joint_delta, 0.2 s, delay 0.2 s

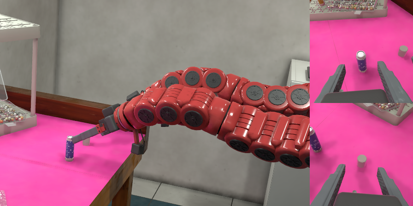R joints 38 12 -27 14 -19 -19 -30, 811 -123 59, 76 21 -62, 26 -96 0, 55. L joints 28 12 -28 14 -24 -17 -22, 815 25 85, 78 -26 -57, -32 -95 0, 55. Torso joints 569. Camera 382 1187 599, 21 -93 -31, -96 -25 11

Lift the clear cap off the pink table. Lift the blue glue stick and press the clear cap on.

R498549534433560554604500 L484553549426561560626500
